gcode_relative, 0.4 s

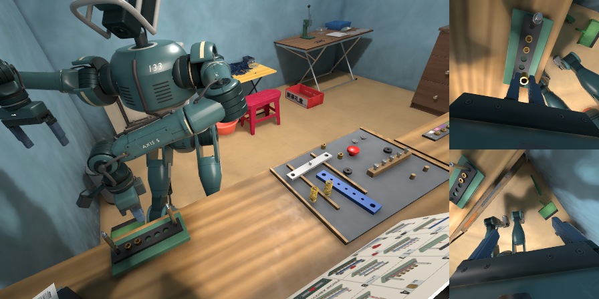R 329 -255 310, 0 0 -100, 0 -100 0, 110. L 466 31 138, -1 1 -100, -86 -52 0, 17. Base. Camera 826 359 623, -79 -13 -60, -7 99 -13

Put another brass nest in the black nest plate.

T2 G91 G1 X7.7 Y-10.4 Z-57.9 A0.1 B0.4 C-0.4 S8.9
